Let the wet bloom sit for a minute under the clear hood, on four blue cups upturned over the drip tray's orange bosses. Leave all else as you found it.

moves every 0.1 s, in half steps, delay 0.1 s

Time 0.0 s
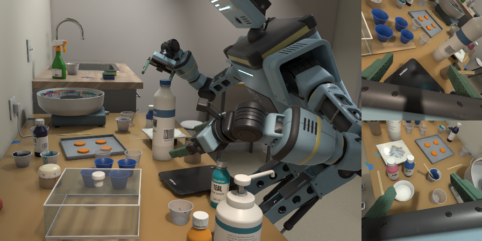C515 R475555634473560425408460500110e542576696 L505574468438546564554466577110e615567437

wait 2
R498500498
R493502495501502504500
R489502494503504505500
R484502491504506507500e498496502
R479500488504506511500e499494504
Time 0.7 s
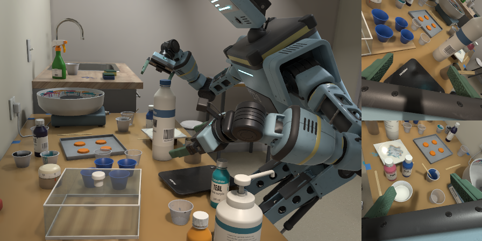C515 R474556633471560426409458501110e542576696 L505574468438546564554466577110e615567437

R475500487505506513500e498494502
R471500485505508515500e496496501
R468500484506508519500e496496501
R467500480506508521500e496496501
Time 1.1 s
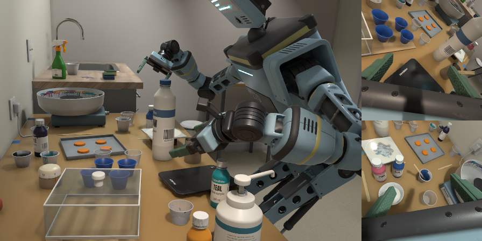C515 R468556630461560430414449504110e541575696 L505574468438546564554466577110e615567437

R465496478507508525500e496494501
R465492478508508529500e496494501
R465486476509506533500e495492503
R465482476509506537500e495492503
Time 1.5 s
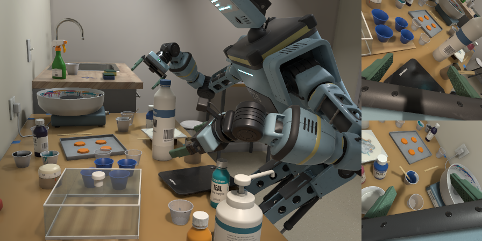C515 R461555626447554435425434506110e540573696 L505574468438546564554466577110e615567437

R464476481510504541500e496492503
R464468485513504544500e496492503
R465462491516504550500e496490503
R467452496519504553500e497490505
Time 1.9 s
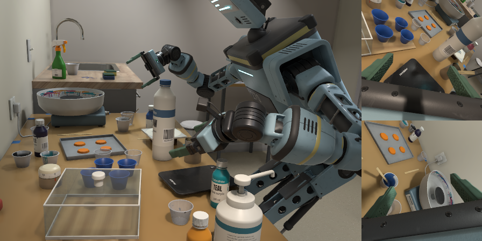C515 R453550621430540441449414502110e538571697 L505574468438546564554466577110e615567437

R466442505521504557500e496490503
R469436510526504558500e496490503
R474430513531506561500e497490505
R482426512533506565500e499490504
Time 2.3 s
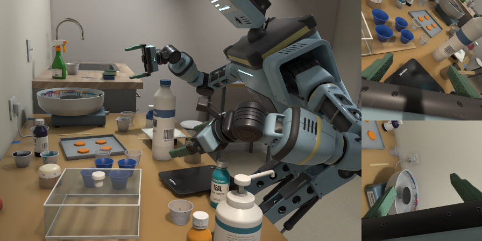C515 R445537621416516448489401487110e538569698 L505574468438546564554466577110e615567437

R491422508538506568500e499490504
R500424502540506568500e499490504
R509426496544506569500e499490504
R520432488549506570500e499488504
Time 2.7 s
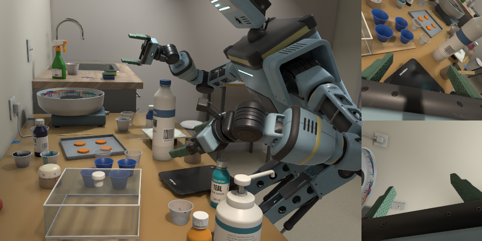C515 R443521623413485452536416460110e537567699 L505574468438546564554466577110e615567437

R530440478550506570500e499490504
R537450470552504569500e499490504
R542462465556504568500e499488504
R547476458559504570500e499488506
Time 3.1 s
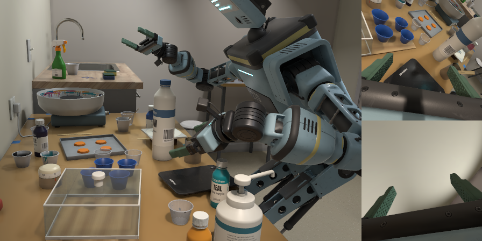C515 R449507619426461445567466434110e537564700 L505574468438546564554466577110e615567437

R550490453561502570500
R549508449560502566500
R551522447561498563500
R552536443561494559500e496488503
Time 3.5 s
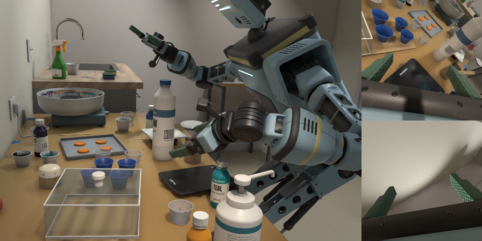C515 R460505609447457427565534433110e537561701 L505574468438546564554466577110e615567437

R554548444560492555500e496492501
R552560445561488551500e494492499
R549572451560486547500e491490498
R543580459560486543500e491492498
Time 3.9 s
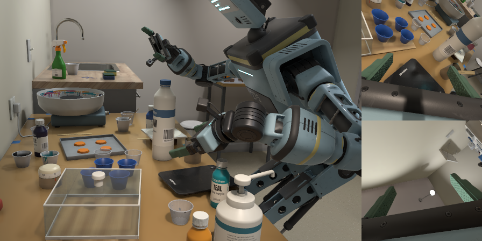C515 R472516596468477408542583464110e536559701 L505574468438546564554466577110e615567437

R535586471561488539500e491492498
R523586483560492537500e491490498
R511588496560494535500e491490498
R503586505560496533500e492490500
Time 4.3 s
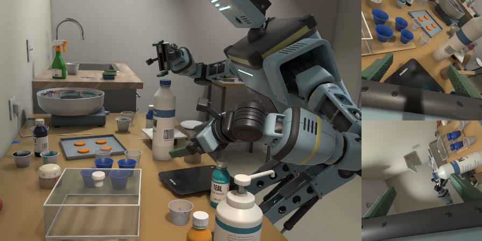C515 R480534590478512403514599509110e534557701 L505574468438546564554466577110e615567437

R493580518557500530500e491492498
R485572527555502530500e491492496
R478562535553504528500e494492499
R474554542550506527500e493492497
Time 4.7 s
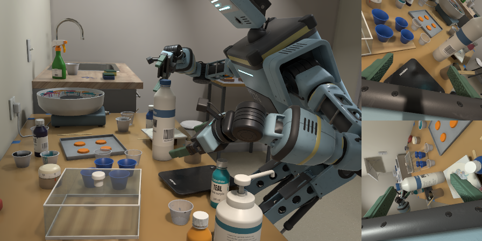C515 R478552593471546416490586551110e532555700 L505574468438546564554466577110e615567437

R469544547548508525500e493492497
R467534549545510524500e491492496
R469524551543512522500e494492499
R471518551539512521500e496494499
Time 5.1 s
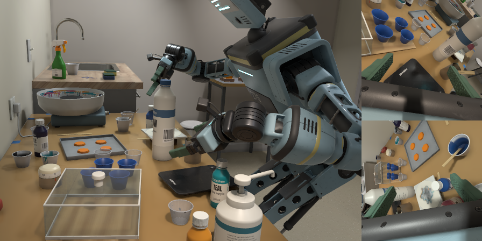C515 R472562603455566439480559578110e531554700 L505574468438546564554466577110e615567437

R469510551536514519500
R471506551534514518500
R474498546530514517500
R480494543525514515500
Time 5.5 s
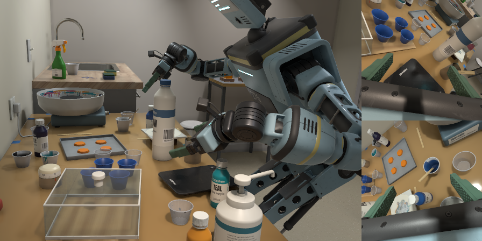C515 R465564615440571464481531593110e530552700 L505574468438546564554466577110e615567437

R482492540523512514500
R483490538521512512500
R488490531516512511500
R491490526514510509500
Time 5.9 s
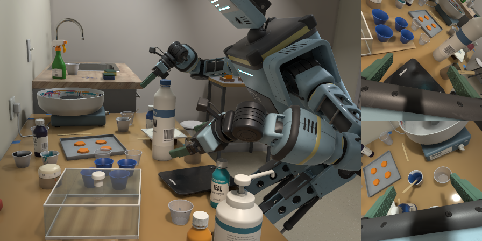C515 R461563624430569483488512599110e529551699 L505574468438546564554466577110e615567437

R492490522512508508500
R493492518509506506500
R494494513507504505500
R498496509505504503500
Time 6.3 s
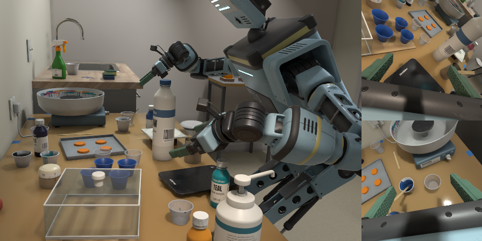C515 R459561629425565494494503600110e529550699 L505574468438546564554466577110e615567437

R499498506
hold
hold
hold
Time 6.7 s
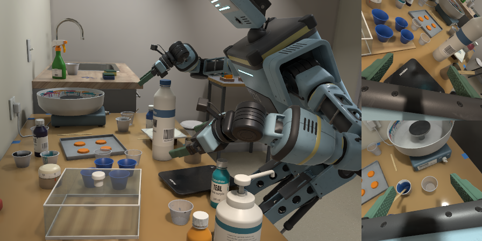C515 R458560630424564497496500600110e529550699 L505574468438546564554466577110e615567437

R500498498 L500498500
R500488500e498510492 L500490500e500494500
R500476500e500506490 L500476500e498484502
R500466500500500502500e502492489 L500464500e498472502
R500454500e502482489 L500456500e500464500
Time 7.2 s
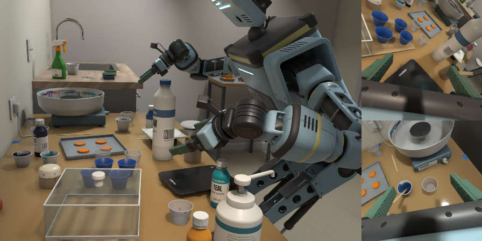C515 R458557630424564496496501600110e528551698 L505571468438546564554466577110e614565437

R500448502e498476488 L500448500500500500500e498458498
R500448500e498472488 L500448500e498458498
R500456500e500470492 L500456500e500460500
R500458500e501468494 L500458500e500460500
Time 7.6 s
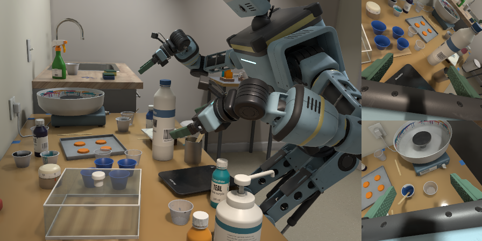C515 R458546630423564497496500600110e528545695 L505560468438545564554466577110e614557436

R500458500e501468494 L500456500500500502500e500460498
R500460500e501468494 L498460500e500462500
R500460500e503468495 L500462500e498464500
R500458500e503466495 L500460500e498462500
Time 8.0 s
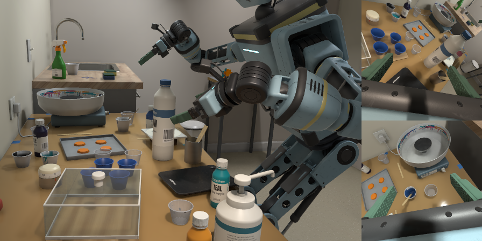C515 R458537630423564497496500600110e528538694 L505550468437545564554466577110e614548436

R500458500e503466493 L500458500e498460498
R500460500e503468493 L500458500e498460498
R500462500e505468495 L500462502e498460500
R500464500e507466495 L500464502e500460500
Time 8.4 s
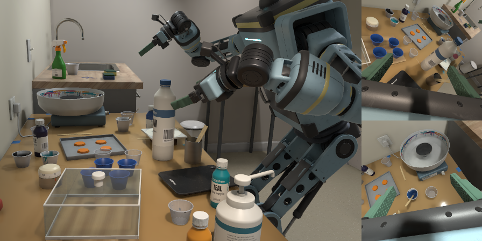C515 R458527630423564497496500600110e529531693 L505541468437545564554466577110e614539436

R500464500e507466495 L500464500e500458500
R500476500e511470496 L500474500500500498500e500462502
R500490500e511484496 Le500474502
R500502500502500498500e505500495 L500500500
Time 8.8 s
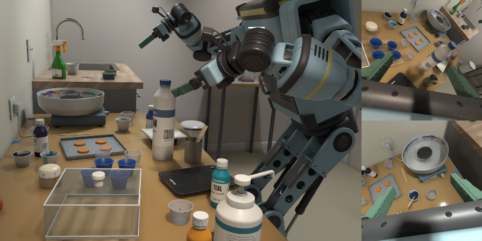C515 R458520630423564497496500600110e531524692 L505534468437545564554466577110e614531436

R500504500
R500498500500500500500
R500496500
hold
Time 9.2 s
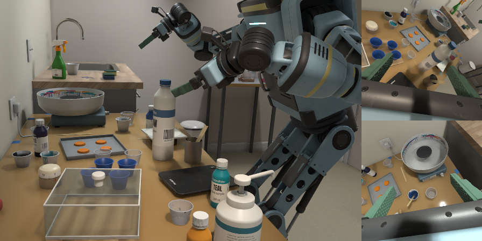C515 R458520630424565497496500600110e532524691 L505534468438545564554466577110e614529437

L500498500 B501499502
B503495508
B507489517
B512482526
